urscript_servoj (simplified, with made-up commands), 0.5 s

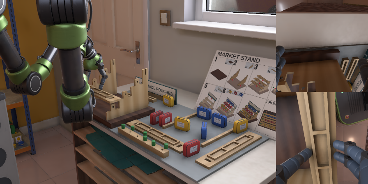R joints -48 17 111 -35 -103 -136, 445 87 998, 0 -1 -100, -98 21 0, 37, tips 0 -27 145, 12 28 147, -12 28 146. L joints 20 19 104 37 -85 158, 607 300 1000, 10 -29 -95, 95 -26 18, 126, tips 0 75 145, 12 -74 147, -12 -74 147. Torso joints 646. Base. Camera -421 -873 1419, 73 60 -33, 63 -78 -3
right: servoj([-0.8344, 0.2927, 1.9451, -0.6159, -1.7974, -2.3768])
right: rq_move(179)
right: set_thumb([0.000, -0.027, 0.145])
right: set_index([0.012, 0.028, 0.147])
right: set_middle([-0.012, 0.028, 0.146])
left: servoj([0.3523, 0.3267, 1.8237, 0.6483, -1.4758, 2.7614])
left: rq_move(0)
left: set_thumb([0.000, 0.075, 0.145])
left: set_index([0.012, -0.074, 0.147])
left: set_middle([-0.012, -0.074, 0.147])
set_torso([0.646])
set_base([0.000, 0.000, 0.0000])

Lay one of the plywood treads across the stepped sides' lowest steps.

right: servoj([-0.8335, 0.2837, 1.9331, -0.6055, -1.7817, -2.3647])
right: rq_move(210)
right: set_thumb([0.000, -0.007, 0.138])
right: set_index([0.012, 0.011, 0.142])
right: set_middle([-0.012, 0.014, 0.143])
set_base([0.000, 0.000, -0.0003])
